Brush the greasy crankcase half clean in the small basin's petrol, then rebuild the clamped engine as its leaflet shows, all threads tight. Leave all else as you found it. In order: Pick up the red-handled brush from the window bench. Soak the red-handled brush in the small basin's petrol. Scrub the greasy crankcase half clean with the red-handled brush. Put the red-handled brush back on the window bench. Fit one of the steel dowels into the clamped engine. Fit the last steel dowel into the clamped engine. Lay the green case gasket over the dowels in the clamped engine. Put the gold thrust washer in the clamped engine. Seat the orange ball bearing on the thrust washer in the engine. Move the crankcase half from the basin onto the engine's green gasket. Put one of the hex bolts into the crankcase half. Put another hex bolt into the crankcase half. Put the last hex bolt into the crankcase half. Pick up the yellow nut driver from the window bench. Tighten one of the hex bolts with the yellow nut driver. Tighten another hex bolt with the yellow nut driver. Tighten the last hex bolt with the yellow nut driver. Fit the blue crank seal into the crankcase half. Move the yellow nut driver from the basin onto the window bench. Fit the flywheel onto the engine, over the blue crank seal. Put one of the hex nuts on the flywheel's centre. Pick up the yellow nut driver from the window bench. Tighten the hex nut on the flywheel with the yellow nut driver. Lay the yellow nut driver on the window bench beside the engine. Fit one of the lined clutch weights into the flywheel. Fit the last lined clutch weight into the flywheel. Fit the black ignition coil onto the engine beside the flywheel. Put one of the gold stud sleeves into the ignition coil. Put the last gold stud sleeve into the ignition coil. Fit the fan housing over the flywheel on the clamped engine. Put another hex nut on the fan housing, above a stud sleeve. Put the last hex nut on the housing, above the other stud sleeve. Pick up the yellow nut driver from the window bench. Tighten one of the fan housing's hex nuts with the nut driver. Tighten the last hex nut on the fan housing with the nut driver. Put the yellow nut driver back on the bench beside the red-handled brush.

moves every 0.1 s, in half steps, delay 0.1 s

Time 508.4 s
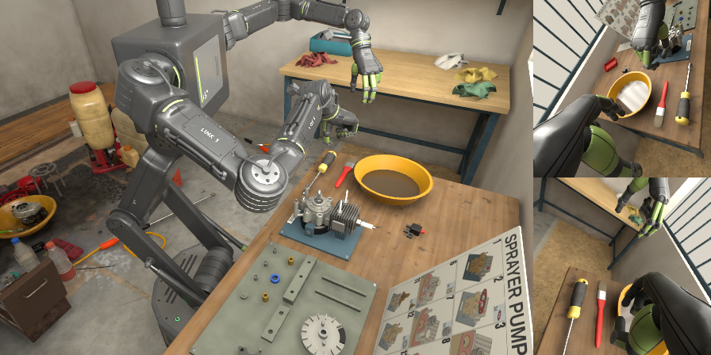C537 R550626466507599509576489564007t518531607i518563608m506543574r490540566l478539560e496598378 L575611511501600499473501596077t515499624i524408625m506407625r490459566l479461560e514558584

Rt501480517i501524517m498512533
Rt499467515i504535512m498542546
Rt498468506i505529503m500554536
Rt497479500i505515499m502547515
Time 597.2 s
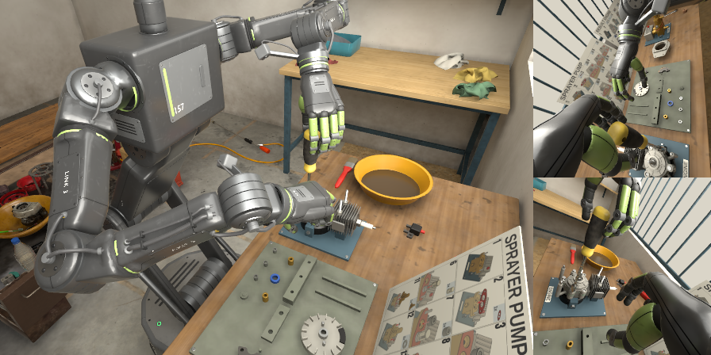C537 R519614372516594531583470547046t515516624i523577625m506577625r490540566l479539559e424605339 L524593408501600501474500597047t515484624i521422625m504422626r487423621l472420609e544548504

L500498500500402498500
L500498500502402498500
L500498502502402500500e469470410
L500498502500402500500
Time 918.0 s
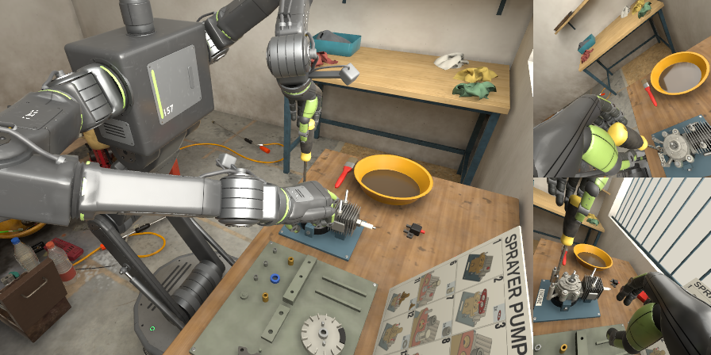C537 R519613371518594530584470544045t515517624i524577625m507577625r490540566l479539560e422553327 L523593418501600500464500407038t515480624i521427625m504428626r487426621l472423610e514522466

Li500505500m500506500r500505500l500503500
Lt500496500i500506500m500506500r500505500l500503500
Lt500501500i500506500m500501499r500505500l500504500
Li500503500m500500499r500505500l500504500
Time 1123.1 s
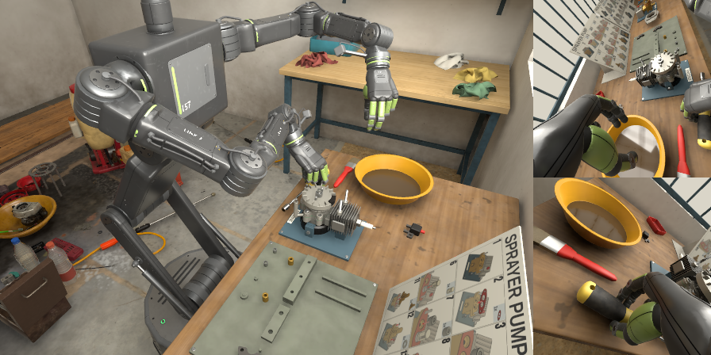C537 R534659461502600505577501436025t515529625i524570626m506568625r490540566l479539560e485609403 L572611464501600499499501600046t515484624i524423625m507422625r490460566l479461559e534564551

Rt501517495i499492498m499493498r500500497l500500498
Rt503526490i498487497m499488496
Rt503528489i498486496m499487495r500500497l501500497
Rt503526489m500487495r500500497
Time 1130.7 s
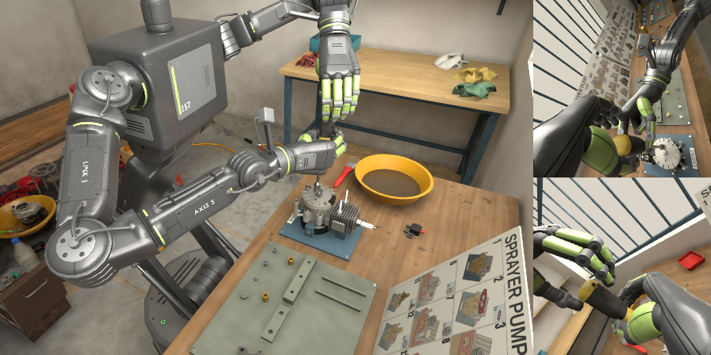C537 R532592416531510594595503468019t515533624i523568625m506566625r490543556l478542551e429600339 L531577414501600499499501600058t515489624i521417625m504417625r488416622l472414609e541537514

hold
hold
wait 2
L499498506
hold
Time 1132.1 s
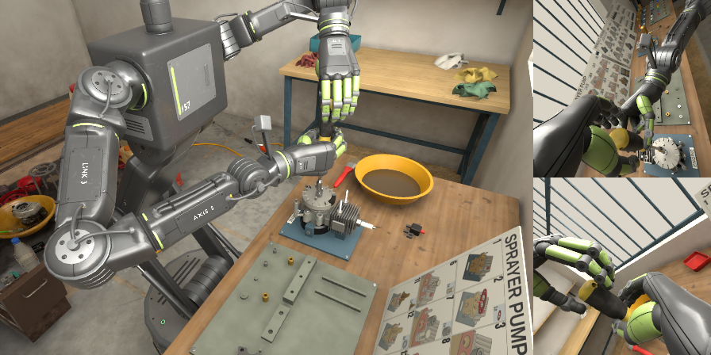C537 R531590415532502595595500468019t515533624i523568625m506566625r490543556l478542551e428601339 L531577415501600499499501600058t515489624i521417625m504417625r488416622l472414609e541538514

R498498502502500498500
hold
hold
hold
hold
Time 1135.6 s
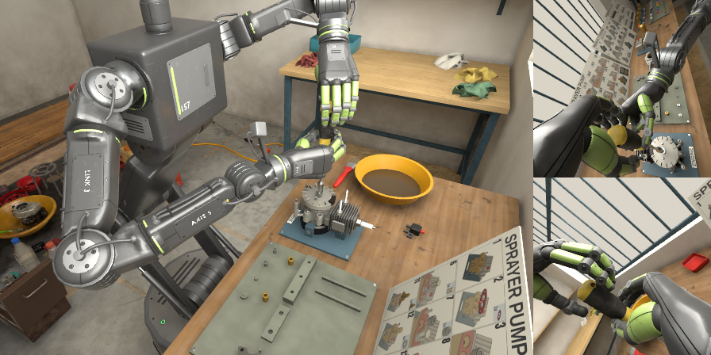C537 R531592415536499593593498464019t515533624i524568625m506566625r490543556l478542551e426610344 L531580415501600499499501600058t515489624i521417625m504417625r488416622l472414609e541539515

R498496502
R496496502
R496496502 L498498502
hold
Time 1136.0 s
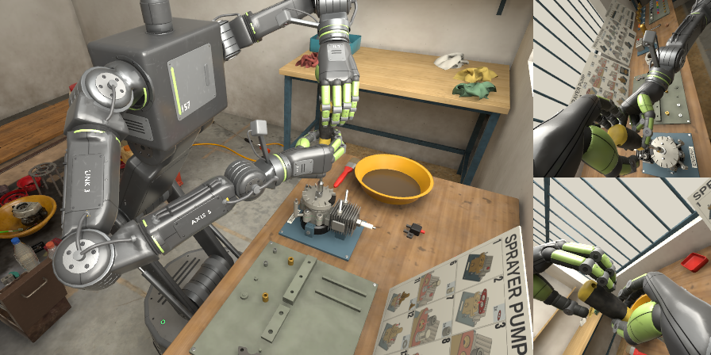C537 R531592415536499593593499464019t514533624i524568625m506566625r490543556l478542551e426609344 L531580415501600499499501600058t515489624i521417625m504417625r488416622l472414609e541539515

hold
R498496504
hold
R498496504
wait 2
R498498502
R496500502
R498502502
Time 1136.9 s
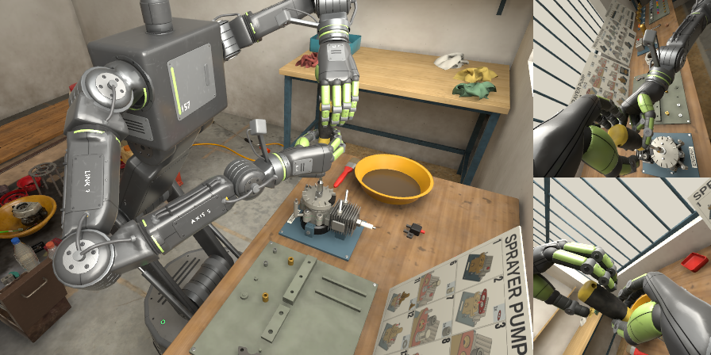C537 R531591415536499593593499464019t514533624i523567625m506566624r490543556l478542551e426610344 L531580415501600499499501600058t515489624i521417625m504417625r488416622l472414609e541539515

hold
R498500502
R498500502
R498502502
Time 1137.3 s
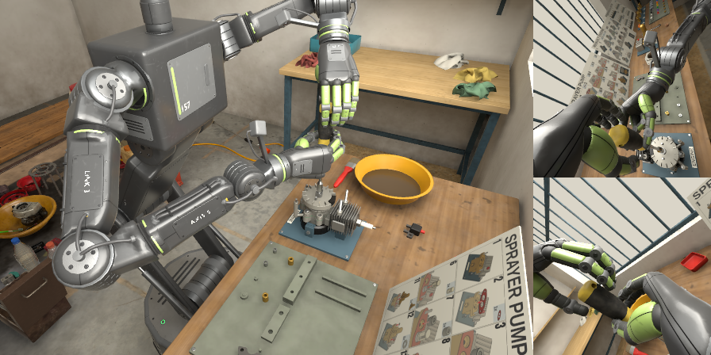C537 R531592415536499593593499464019t514533624i523567625m506566624r490543556l478542551e426610344 L531580415501600499499501600058t515489624i521417625m504417625r488416622l472414609e541539515

R498502504
hold
R498498502
hold
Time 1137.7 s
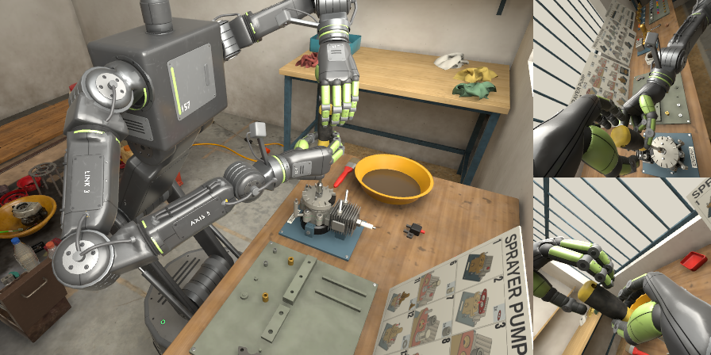C537 R531593415536499593593499464019t514533624i523567625m506566624r490543556l478542551e425610344 L531580415501600499499501600058t515489624i521417625m504417625r488416622l472414609e541539515

hold
R500500502 L498502502
R500502502 L498508500
R498502502 L498510500
R498504502 L498508500
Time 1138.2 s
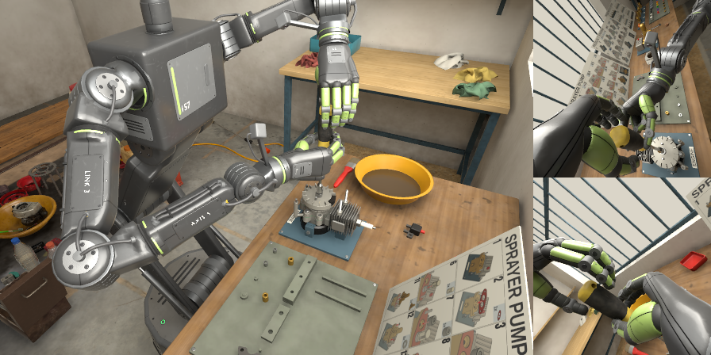C537 R531594415536499593593499464019t514533624i523567625m506566624r490543556l478542551e425610344 L531581415501600499499501600058t515489624i521417625m504417625r488416622l472414609e541539515

L498506500
R498502502 L498506502
hold
hold
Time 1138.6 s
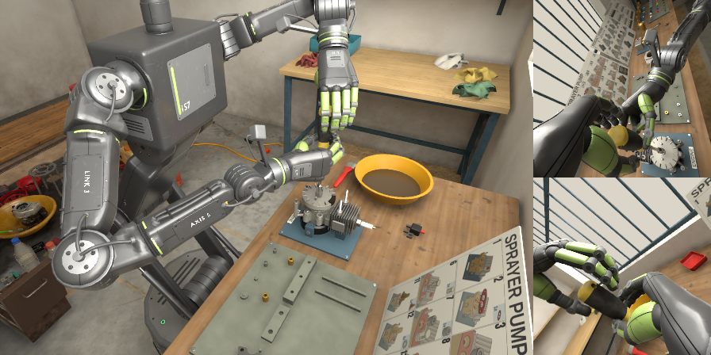C537 R531594415536499593593499464019t514533624i524567625m506566624r490543556l478542551e425610344 L531583415501600499499501600058t515489624i521417625m504417625r488416622l472414609e542540514

hold
Ri498486495m500487494 Lt500495500i500505500m500505500r500505500l500505500
L498498504
Lt500495500i500505500m500505500r500505500l500505500
Lt500496500i500505500m500505500r499505500l500505500
Lt500496500i500505500m500505500r499505500l500505500
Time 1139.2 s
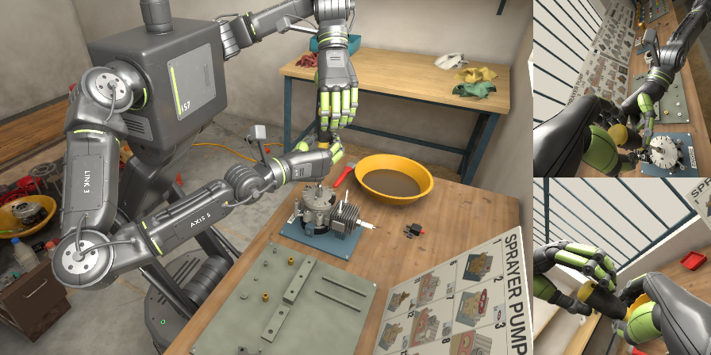C537 R531594415536499593593499464019t514533624i523567625m507566624r490543556l478542551e425610344 L531583415501600499499501600048t515485624i521422625m504421625r488421622l472419609e542540515

L498498502t500496500i500505500m500505500r500505500l500505500
Lt500496500i500505500m500505500r500505500l500505500
Lt500496500i500505500m500505500r500505500l500505500
Lt500496500i500505500m500505500r500505500l500505500
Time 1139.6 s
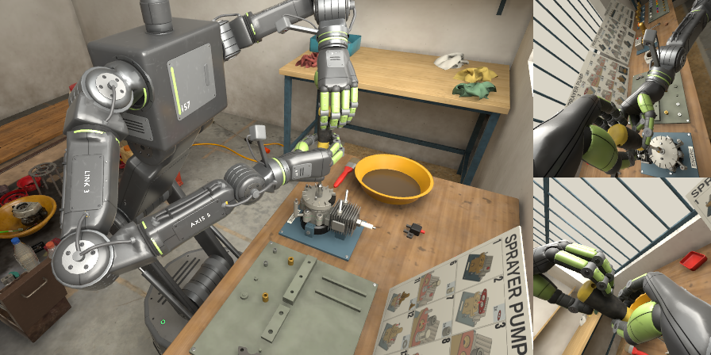C537 R531594415536499593593499464019t514533624i523567625m507566624r490543556l478542551e425610344 L531583415501600499499501600038t515481624i521427625m504427625r487427622l472425609e542540515

Lt500496500i500505500m500505500r500505500l500505500
Lt500495500i500505500m500505500r500505500l500505500
Lt500495500i500505500m500500499r500505500l500505500
Lt500499500i500501500m500501500r500506500l501506500
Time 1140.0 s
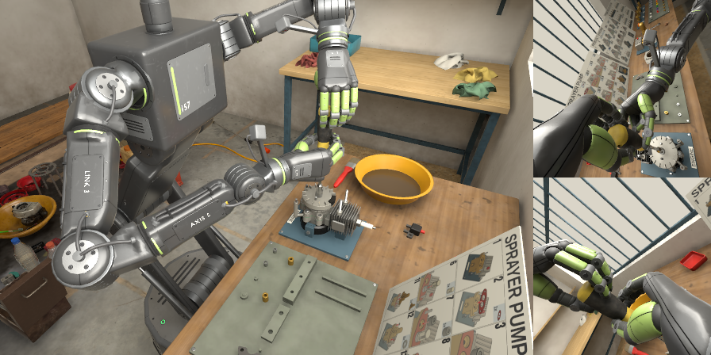C537 R531594415536499593593499464019t514533624i523567625m507566624r490543556l478542551e425610344 L531583415501600499499501600027t515475625i521434626m504433626r487434622l472432609e542540515

Lt500490497i500506498m500504498
Lt501479493i499511496m500508497
Lt502472490i499515495m500510497
Rt502518494i499490497m499490496 Li499515495
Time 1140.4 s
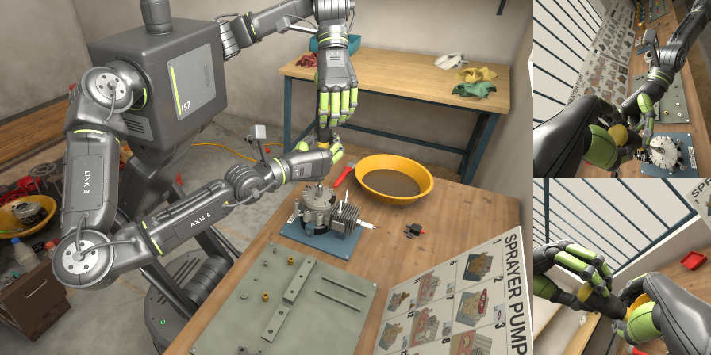C537 R531594415536499593593499464019t514533624i523567625m507566624r490543556l478542551e425610344 L531583415501600499499501600023t515472624i521435625m504434625r487440622l473438609e542540515

Rt501506498i500496499m500497499 Li500516495r500501500
Rt500499500i500501500m500501500
Rt500497500i500503500m500503500 Li499516495m501510496
Rt499496500i499505500m500505500
Rt500484500i500512500m500512500r500500503l501498502
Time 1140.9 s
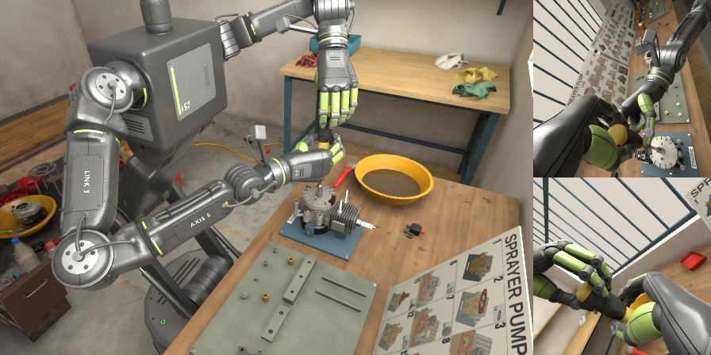C537 R531594415536499593593499464024t515530624i523570625m507569624r490543556l478542551e425610344 L531583415501600499499501600023t515472624i521435625m504434626r487441622l473438609e542540515

Rt500487500i500508501m500508501r500499504l501498506
Ri501502501r500498507l500499504
Ri500498500r500499504l500499502
Rr500501503l500500502
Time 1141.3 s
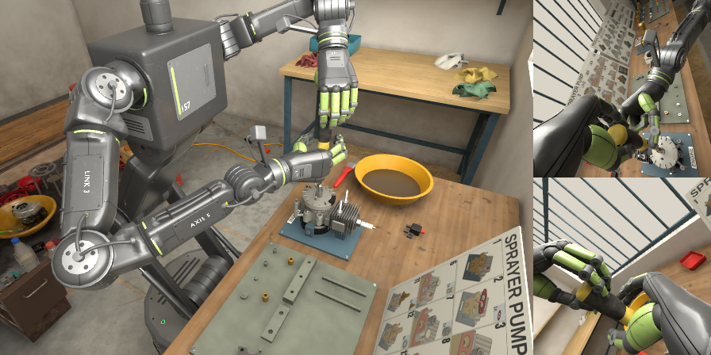C537 R531595415536499593593499464046t515517624i524578626m507578625r490541562l478540556e425610344 L531583415501600499499501600023t515472624i521435625m504434625r487441622l473438609e542540515

Rr500500502
Rr500499503l500500502
Rl500500502
hold
Rm499500500
R496498500
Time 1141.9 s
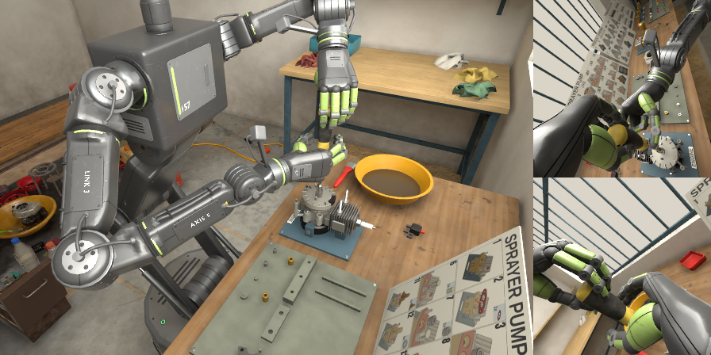C537 R531594415536499593593499464046t515516624i523577625m507577625r490540566l478539559e425610344 L531583415501600499499501600023t515472624i521435625m504434625r487441622l473438609e542540515

R490498481
R482498462498498500500
R484500460492496501500
R490500465488494501500
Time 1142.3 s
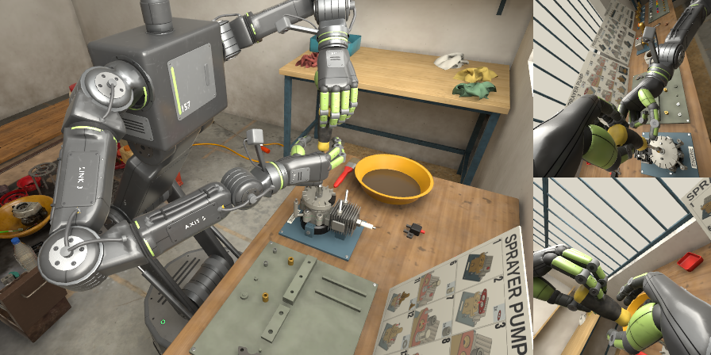C537 R529595411536500593593499464046t515516624i523577625m506577625r490540566l478539559e422603340 L531583415501600499499501600023t515472624i521435625m504434625r487441622l473438609e542540515

R491500469486494503500e509382467
R493500469484494502500e506404481
R491500473482492502500
R491500473482492502500
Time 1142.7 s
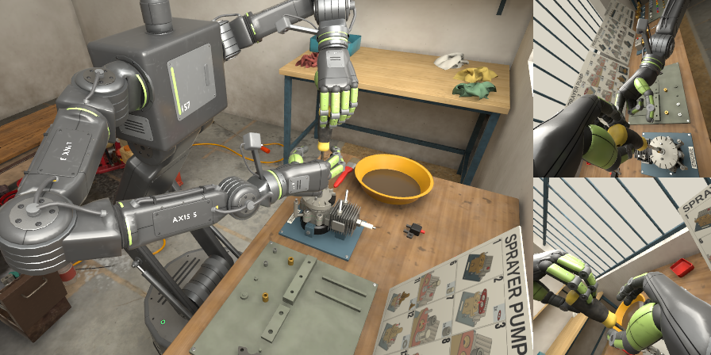C537 R527596403531510594595496469046t515516624i523577625m506577625r490540566l478539559e423579332 L531583415501600499499501600023t515472624i521435625m504434625r487441622l473438609e542540515

R493502471478490502500
R495504469466484501500e516422504
R496504465454480499500e515422508
R494506461446476496500e523420514
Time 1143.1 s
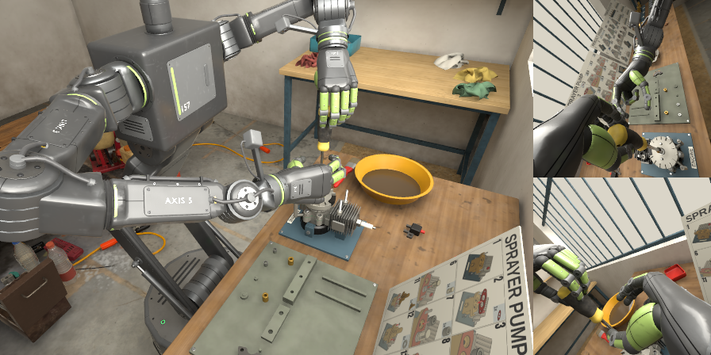C537 R525597397523528593597492479046t515516624i523577625m506577625r490540566l478539559e424562332 L531583415501600499499501600023t515472624i521435625m504434625r487441622l473438609e542540515

R494506459439472492500e520426516
R492508457435470487500e513448513
R490510457438468482500e505470509
R490512459440468478500e496492502
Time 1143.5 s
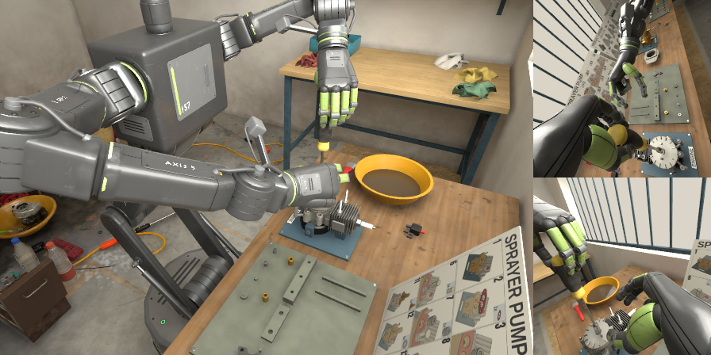C537 R523601387509566574598482504046t515516624i523577625m506577625r490540566l478539559e427547334 L531583415501600499499501600023t515472624i521435625m504434625r487441622l473438609e542540515

R488512461441470472500e488508497
R488512463447472470500e479522492
R487512467453474471500e475534489
R492508479470484479500
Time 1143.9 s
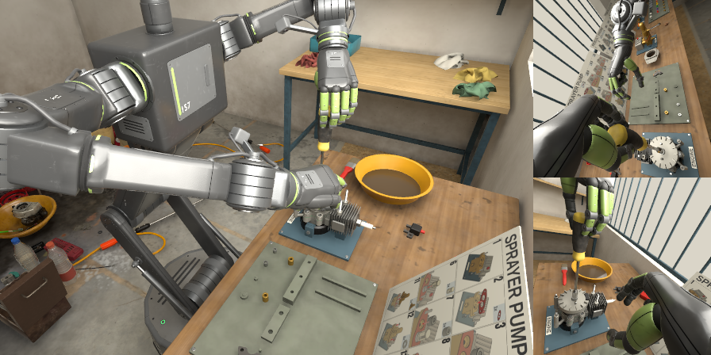C537 R521605376512590542589472536046t515516624i523577625m506577625r490540566l478539559e423548334 L531583415501600499499501600023t515472624i521435625m504434625r487441622l473438609e542540515

R497502494489494491500
hold
hold
hold
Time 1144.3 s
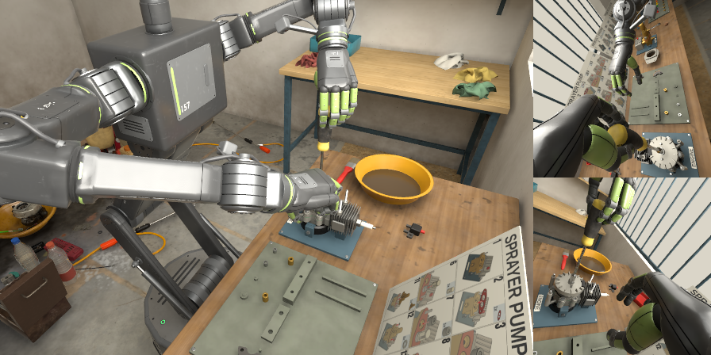C537 R521607372518594530583469546046t515516624i523577625m506577625r490540566l478539559e421552333 L531583415501600499499501600023t515472624i521435625m504434625r487441622l473438609e542540515

hold
L498498504500528500500t504470488i499519493m500511496
L498498504500558500500t505463483i499523491m500514495
L502496502500580500500t505462482i499524490e520564462
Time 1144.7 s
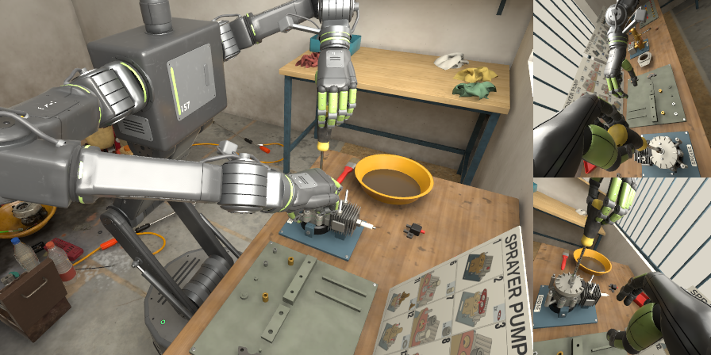C537 R520607372518594530583469546046t515516624i523577625m506577625r490540566l478539559e421551333 L530583415501600499514501599022t516472624i520435625m504434625r487441622l473438609e542542514

L502496502500596500500t504460481i500526489m501515494r500502500l500502500
L502498502500604500500
L500498502500608500500
L498496502500610500500i491521491m501516494e484504398
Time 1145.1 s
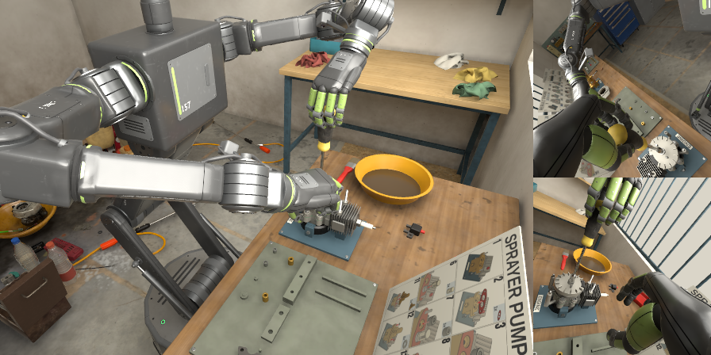C537 R521607372518594530583469546046t515516624i523577625m506577625r490540566l478539559e421551333 L531583415500600499576500565018t515470624i530441624m504433626r487442622l473440609e546554503

L500496502498608498500m501519493
L500496502500592498500e469486406
L500498502500572498500t508463482i498523491m502519492r501503499
L502496504500542498500e480484458
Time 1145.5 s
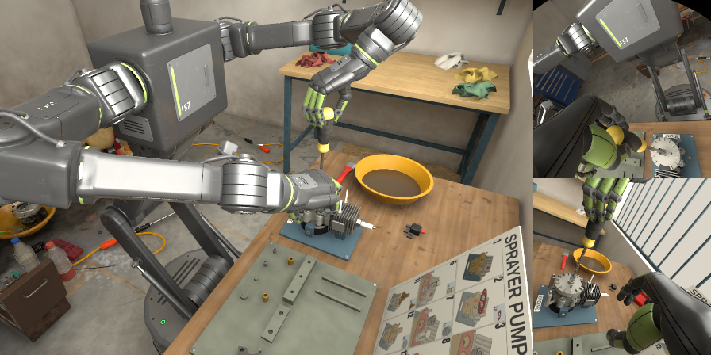C537 R521607372518594530583469546046t515516624i523577625m506577625r490540566l478539559e421551333 L531583415499600499600501496019t514469624i520437625m502433626r487443622l473440609e541555482

Li499524490r501501499
L500498504t504466485i498523491m503517493r500499500
Lt502472489i499520493m502515494
Lt501479493i500515495m502511495r500499500
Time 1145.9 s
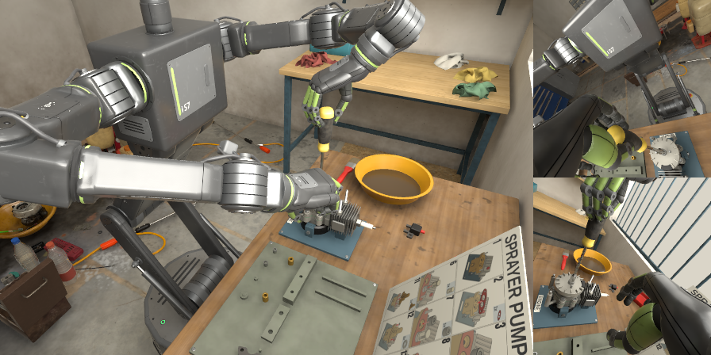C537 R521607372518594530583469546046t515516624i523577625m506577625r490540566l478539559e421551333 L531583415499600499599501484019t517470624i521437625m503434626r487444621l473440609e539553477

Lt501491498i499506499m501505499r500501500
Lt500500499i499498500m500499500r500500499l500499500
Lt500502500i499496500m500497500r500497500l500497500
Lt500503500i499495500m500495500r500495500l500494500
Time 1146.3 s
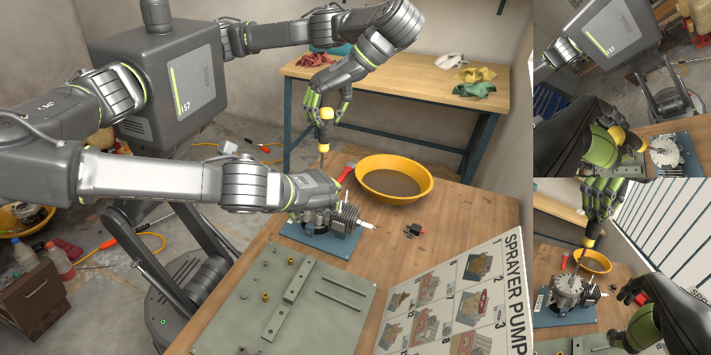C537 R521607372518594530583469546046t515516624i523577625m506577625r490540566l478539559e421551333 L531583415499600500599501484023t517472624i522435626m502432627r487444621l473440609e539553477

Lt499514500i499485500m500488499r500482500l498483500
Lt499512500i499485499m501490499r500482500l499485500
Lt499508500i500491499m501495499r501485500l500488500
Lt499502500i501500500m501500499r500494500
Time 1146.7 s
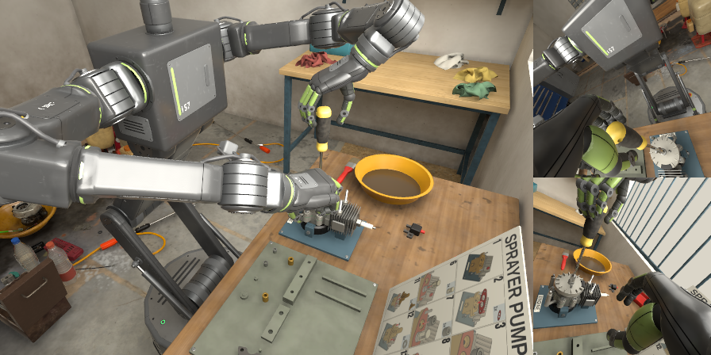C537 R521607372518594530583469546046t515516624i523577625m506577625r490540566l478539559e421551333 L531583415500600499599500484048t516483624i520420625m503421626r487425621l472423609e539553477

Li501503500l501498500
Lt500499500
L500498504500496500500
L500498504500486500500
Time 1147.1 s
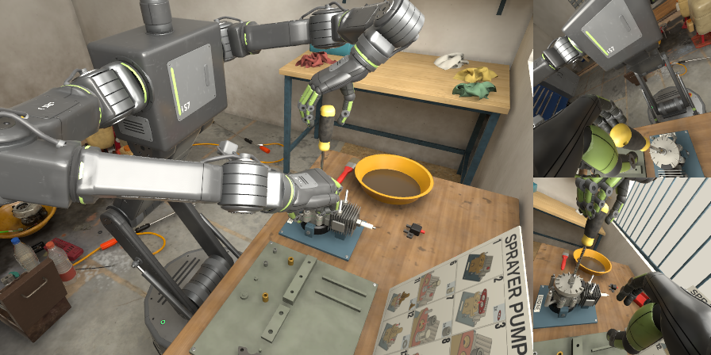C537 R521607372518594530583469546046t515516624i523577625m506577625r490540566l478539559e421551333 L531583415500600499599500485047t515484624i521422625m504422625r487422621l473420609e539553477

L498498504500460500500
L498498504500432498500e522500563
L497498506500412500500
L497498506498402500500e520494595
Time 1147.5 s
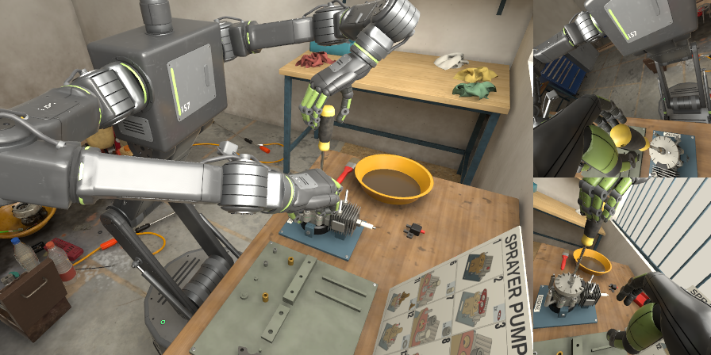C537 R521607372518594530583469546046t515516624i523577625m506577625r490540566l478539559e421551333 L531583415501600500597499522046t515483624i521422625m504422625r487422621l473420609e542553485

L498500504498398500500
L496498502498396500500e503474587
L496498502500398500500
L498498502498402502500e482440560
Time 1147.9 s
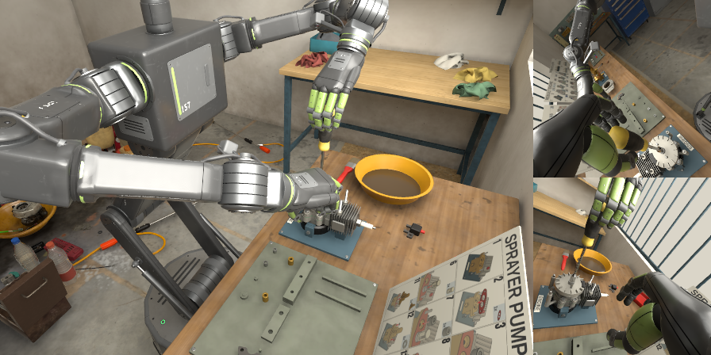C537 R521607372518594530583469546046t515516624i523577625m506577625r490540566l478539559e421551333 L531583415501600500554499584046t515483624i521422625m504422625r487422621l473420609e545550505

R498498502 L498500500498406502500
L498498502498410500500e468424519
L498498502500414500500
L500498502500414500500
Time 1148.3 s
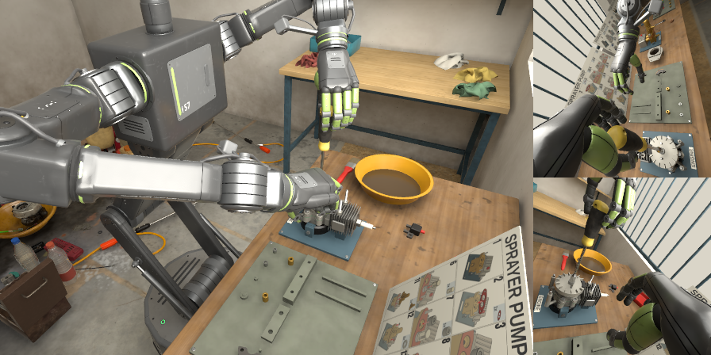C537 R520607372518594530583469546046t515516624i523577625m506577625r490540566l478539559e421552333 L531583415501600500486500599046t515483624i521422625m504422625r487422621l473420609e539535515

L500498502500412500500
L500498502500408500500e453430445
L500498502500400498500
L500496500500396498500
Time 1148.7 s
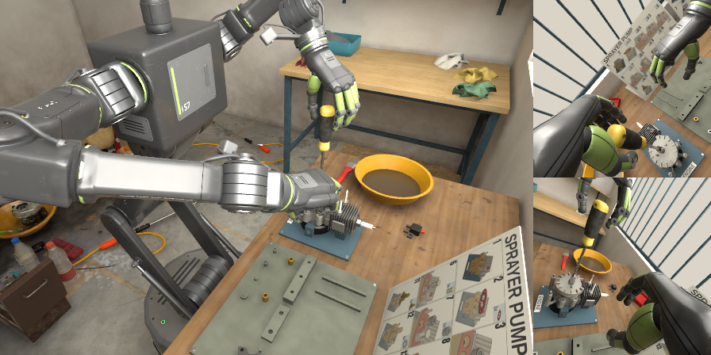C537 R521607372518594530583469546046t515516624i523577625m506577625r490540566l478539559e421552333 L531583414500600500427500568046t515483624i521422625m504422625r487422621l473420609e531520508

L500496500502396500500e447464406
L500498502502396500500
L500498504502396498500
L500498504500396500500
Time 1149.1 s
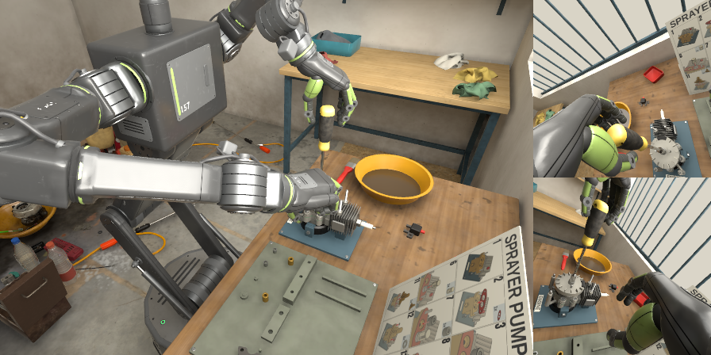C537 R520607372518594530583469546046t515516624i523577625m506577625r490540566l478539559e421552333 L532583414501600500400501496046t515483624i521422625m504422625r487422621l473420609e519511488

L500498502500398500500e498540421
L498498502500398500500e529574429
L500500504500400502500e536584439
L499502506502414502500e509552453
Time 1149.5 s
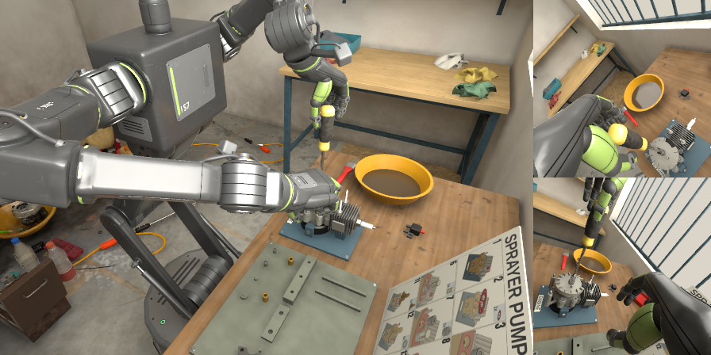C537 R520607372518594530583469546046t515516624i523577625m506577625r490540566l478539559e421551333 L532582414501600499433500426046t515483624i521422625m504422625r487422621l473420609e518519472

L497500506502434502500e484514464
L496498504500464502500
hold
L498500504500500500500
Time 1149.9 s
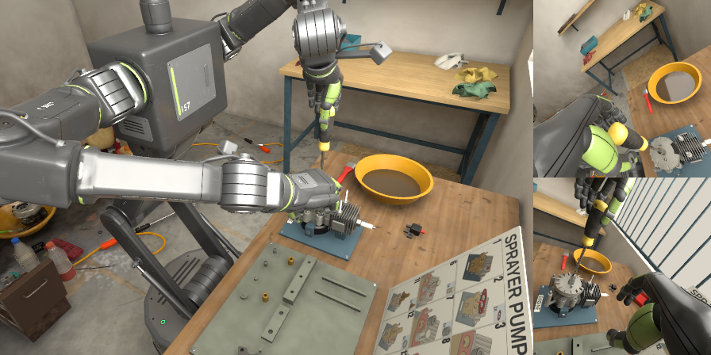C537 R520607372518594530583469546046t515516624i523577625m506577625r490540566l478539559e421551333 L532583414500600500467500406046t515483624i521422625m504422625r487422621l473420609e518525465

hold
Lt500496500i500504500m500504500r500504500l500504500
hold
Lt500496500i500504500m500504500r500505500l500504500
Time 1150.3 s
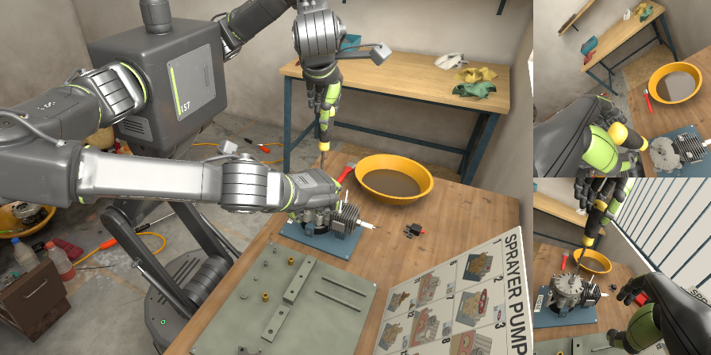C537 R521607372518594530583469546046t515516624i523577625m506577625r490540566l478539559e421551333 L532583414500600500467500406042t515482624i521424625m504424625r487424621l473422609e518525465

Lt500497500i500504500m500504500r500504500l500504500
Lt500497500m500504500r500504500l500504500
Lt500497500i500503500m500504500r500504500l500504500
Lt499497500i500504500m500504500r500504500l500505500
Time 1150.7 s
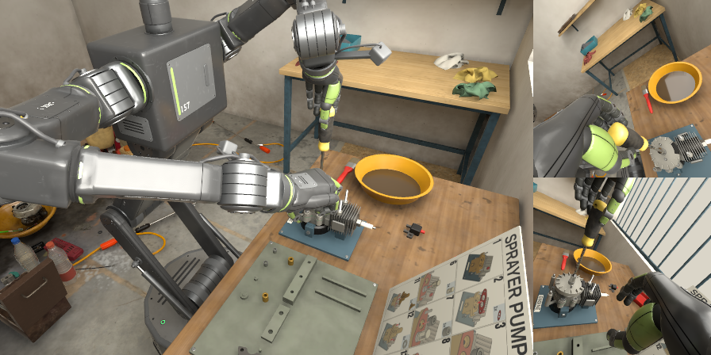C537 R520607372518594530583469546046t515516624i523577625m506577625r490540566l478539559e421551333 L532583414500600500467500406034t516478624i521429625m504429625r487429621l472428609e518525465

Lt499496500m500504500r500504500l500505500
Li500501500m500504500r500504500l500505500
Lt501500500i500499500m500499500r500504500
Lt501485496i499507498m501503499
